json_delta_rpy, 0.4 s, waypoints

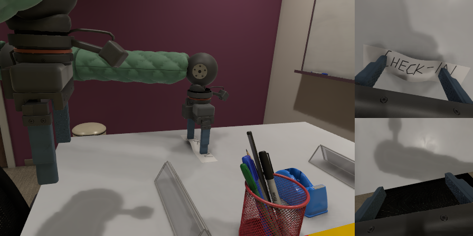R 768 -165 143, 0 0 -100, 0 -100 0, 110. L 1084 111 13, 1 0 -100, 1 -100 0, 96. Camera 837 -503 295, 27 91 -31, 96 -28 4

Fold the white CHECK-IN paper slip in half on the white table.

{"right": {"position": {"x": 0.6, "y": 0.5, "z": -0.5}, "rotation": {"roll": -0.1, "pitch": 0.0, "yaw": 0.0}}, "left": {"position": {"x": -0.5, "y": 0.5, "z": -4.0}, "rotation": {"roll": -0.1, "pitch": 0.0, "yaw": 0.2}, "grip": 0.76}}
